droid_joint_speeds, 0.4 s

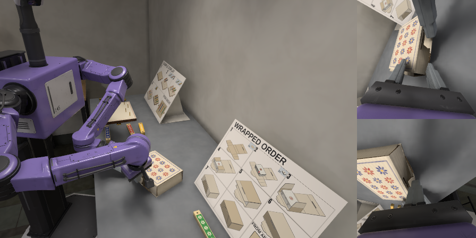R joints 66 57 110 95 70 102 41, 492 -221 56, -15 39 -91, -63 -74 -21, 0. L joints 93 -18 62 92 4 112 29, 449 -140 44, 85 7 -53, -42 -52 -74, 53. Torso joints 678. Base. Camera 696 -858 647, -8 88 -46, 99 11 3

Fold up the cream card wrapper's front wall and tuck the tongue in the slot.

[0.03, -0.02, -0.02, -0.01, -0.03, 0.04, 0.02, 0.99, 0.00, 0.00, 0.00, 0.00, 0.00, 0.00, 0.00, 0.47, 0.000, 0.000, 0.000, 0.000]
